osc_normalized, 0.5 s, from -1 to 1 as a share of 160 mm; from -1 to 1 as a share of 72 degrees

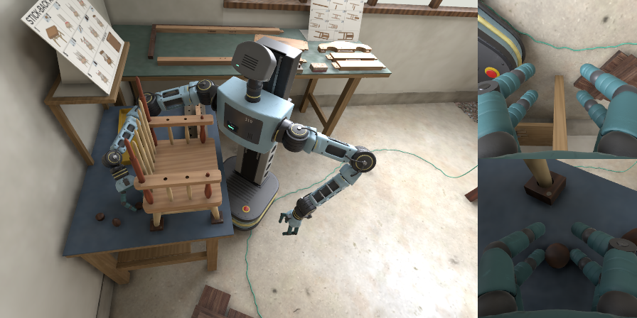R 599 -181 651, 21 74 -64, 96 -27 0, 28, tips 19 -21 132, 19 23 131, -19 24 131, -19 -23 131. L 197 380 444, 15 -15 -98, 71 71 0, 50, tips 19 33 131, 19 -33 131, -19 -33 131, -19 33 131. Base. Camera 807 381 1595, -56 -30 -77, -56 82 9

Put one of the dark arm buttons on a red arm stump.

[0.000, 0.000, 0.000, 0.000, 0.000, 0.000, 0.85, 0.000, 0.057, 0.000, 0.000, -0.045, 0.000, 0.000, 0.010, 0.001, 0.000, -0.001, 0.000, 0.000, 0.000, 0.000, 0.000, 0.000, 0.000, 0.11, 0.000, 0.000, 0.000, 0.000, 0.000, 0.000, 0.000, 0.000, 0.000, 0.000, 0.000, 0.000, 0.000, 0.000, 0.000]
